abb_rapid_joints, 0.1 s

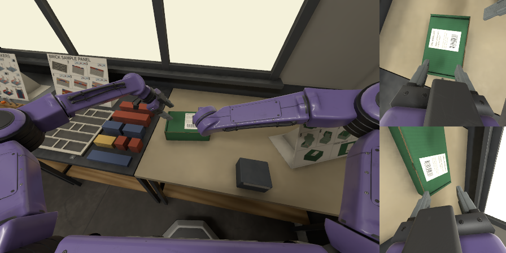R joints 121 24 60 115 -99 -76 32, 550 -42 980, 71 1 -70, 70 0 71, 66. L joints 106 41 68 84 -38 -61 -46, 612 114 962, 18 -54 -82, -98 -1 -21, 65. Torso joints 713. Base. Head 2 50. Camera 126 2 1425, 65 2 -76, 3 -100 0
T_ROB_R: MoveAbsJ [120.9,24.1,60.0,114.7,-98.5,-75.5,32.0], vmax, fine, tool0;
T_ROB_R: g_MoveTo 66.0;
T_ROB_L: MoveAbsJ [105.7,40.9,68.4,83.8,-38.2,-61.0,-46.1], vmax, fine, tool0;
T_ROB_L: g_MoveTo 65.5;
Set_torso [713.3];
Set_base [0.0,0.0,0.0];
Set_head [1.7,49.7];

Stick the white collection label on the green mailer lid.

T_ROB_R: MoveAbsJ [127.4,37.6,58.6,125.1,-96.8,-76.2,27.0], vmax, fine, tool0;
T_ROB_R: g_MoveTo 66.2;
T_ROB_L: MoveAbsJ [111.2,49.3,67.9,90.4,-36.0,-66.5,-44.6], vmax, fine, tool0;
